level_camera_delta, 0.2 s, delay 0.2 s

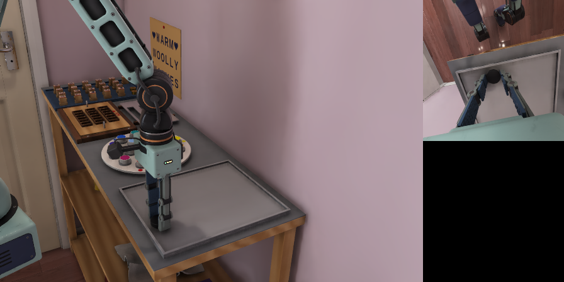R -98 535 727, 0 100 1, -55 -1 84, 37. Camera 568, 1 44 90, 100 -3 0

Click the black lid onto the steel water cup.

R498484504500500500489
